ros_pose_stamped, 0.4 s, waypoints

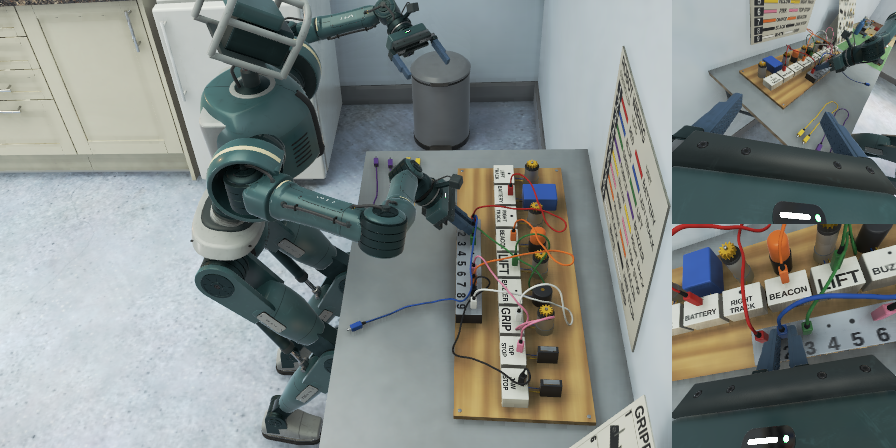R 498 -74 67, 67 -1 -74, -1 -100 0, 12. L 391 377 225, 53 -76 -39, -82 -57 0, 110. Base. Camera 474 -1379 1293, -16 72 -67, 99 12 -11
right_pose: {position: {x: 0.4975, y: -0.0735, z: 0.0674}, orientation: {x: 0.933, y: -0.006, z: 0.361, w: 0.001}}
right_gripper: {position: 0.0120}
left_pose: {position: {x: 0.3905, y: 0.3767, z: 0.2248}, orientation: {x: 0.740, y: -0.384, z: 0.489, w: 0.257}}
left_gripper: {position: 0.1100}
base: {forward: 0.0000, left: 0.0000, turn_left: 0.000}

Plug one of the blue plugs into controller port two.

right_pose: {position: {x: 0.4974, y: -0.0735, z: 0.0519}, orientation: {x: 0.934, y: -0.005, z: 0.358, w: 0.001}}
right_gripper: {position: 0.0000}
left_pose: {position: {x: 0.3909, y: 0.3768, z: 0.2245}, orientation: {x: 0.740, y: -0.384, z: 0.488, w: 0.257}}
